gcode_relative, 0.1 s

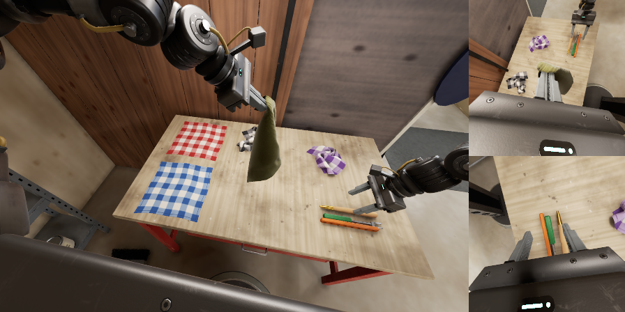R 460 -340 977, 0 41 -91, 100 1 0, 60. L 503 18 1285, 31 -62 -72, -94 -11 -31, 2. Base. Camera 125 14 1539, 63 12 -77, 18 -98 0

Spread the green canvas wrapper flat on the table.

T1 G91 G1 X-0.4 Y0.2 Z0.4
T2 G91 G1 X-0.4 Y-0.3 Z1.5 A-0.1 B-0.2 C0.2 S0.0
